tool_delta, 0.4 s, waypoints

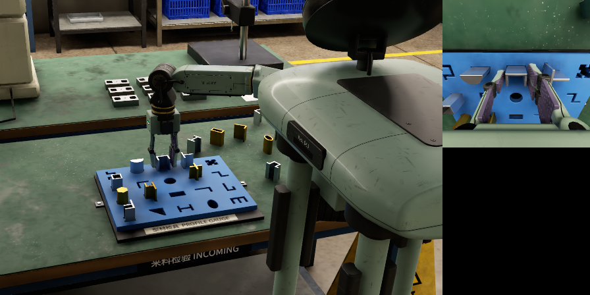R -131 808 1552, 0 100 0, 94 0 34, 44. Base. Camera 851, 2 44 90, 100 -4 0

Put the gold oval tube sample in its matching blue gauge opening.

R501501478 B500500500
